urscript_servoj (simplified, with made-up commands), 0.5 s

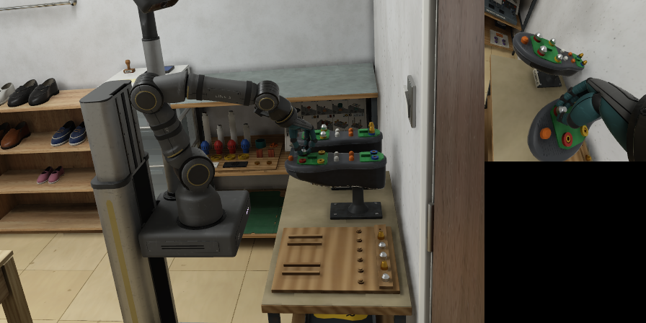R joints -28 -27 -25 129 12 46 -40, 369 58 187, 0 0 -100, 80 60 0, 8, tips 6 28 103, 20 47 105, 5 51 105. Torso joints 406. Base. Camera 515 -1448 790, -20 90 -38, 98 17 -11
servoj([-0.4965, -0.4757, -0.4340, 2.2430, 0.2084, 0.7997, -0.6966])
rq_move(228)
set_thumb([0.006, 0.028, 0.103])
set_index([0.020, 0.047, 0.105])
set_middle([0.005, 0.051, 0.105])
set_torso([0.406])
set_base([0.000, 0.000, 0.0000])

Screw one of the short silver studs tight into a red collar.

servoj([-0.3576, -0.5025, -0.2633, 2.2875, 0.1136, 0.7329, -0.4001])
rq_move(255)
set_thumb([0.020, 0.047, 0.095])
set_index([0.018, 0.038, 0.102])
set_middle([0.005, 0.039, 0.099])
set_base([0.000, 0.000, -0.0003])
